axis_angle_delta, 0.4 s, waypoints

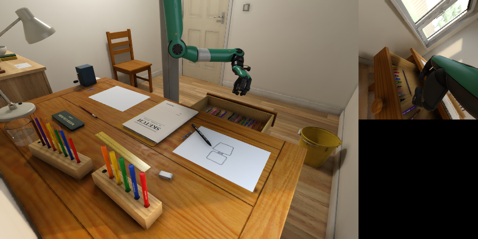R 286 342 130, 37 -33 -87, 93 10 36, 11, tips 24 36 133, 26 81 135, 8 54 92. Camera 1203 -103 580, -84 10 -53, 12 99 0

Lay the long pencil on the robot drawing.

position: 3.9 -2.9 -0.2; rotation: 0.87 0.01 -0.49 28.1; gripper: 1.1; thumb: 0.0 0.0 0.0; index: 0.0 0.0 0.0; middle: 0.0 0.0 0.0
